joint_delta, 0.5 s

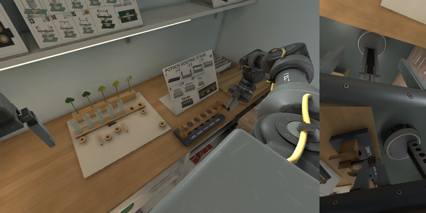R joints 81 77 -124 46 -64 47 -23, 306 -726 1002, 4 37 -93, -100 7 -2, 14. L joints 145 12 -113 121 -51 41 -157, 379 75 1349, 0 0 -100, 0 -100 0, 110. Torso joints 919. Base. Head -40 46. Camera 112 -52 1616, 53 -45 -72, -64 -77 0

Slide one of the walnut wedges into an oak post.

R497485495481500512500486 L500500500501500500500500 B500500500
